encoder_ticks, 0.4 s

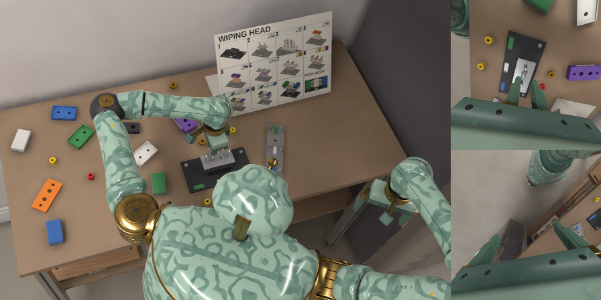R joints 20 134 7 131 164 -92 60, 300 -324 307, 0 0 -100, 0 100 0, 110. L joints 101 42 -94 115 123 -104 55, 435 161 128, 2 -1 -100, 78 63 1, 21. Torso joints 320. Base. Camera -357 4 1506, 50 7 -86, 30 -95 9
2276,3576,2125,3540,3912,1006,2734,110,3195,2527,975,3358,3449,860,2670,21,320,0,0,2048

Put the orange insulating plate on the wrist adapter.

2276,3577,2125,3541,3912,1006,2734,110,3182,2778,952,3526,3409,875,2696,57,320,0,0,2048
